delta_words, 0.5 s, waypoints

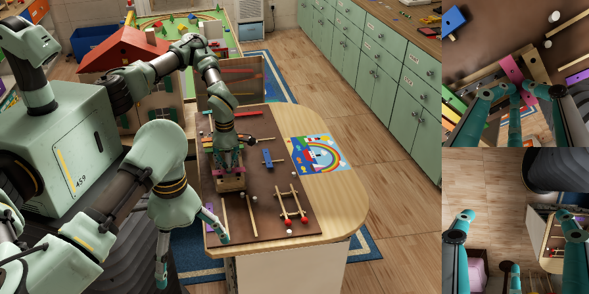R -116 565 465, 0 100 0, 35 0 93, 142, tips 0 -82 147, 71 41 147, -71 41 147. L -35 794 981, 0 100 -3, 11 -3 -99, 7, tips 0 22 146, 6 -4 146, -5 -4 146. Base. Camera 863, -4 59 81, 100 7 0

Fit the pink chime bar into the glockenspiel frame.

R right 0 tipaway 0 L right 1 down 11 cw 1 open 5t500479489i477514481m524515480 B500500500
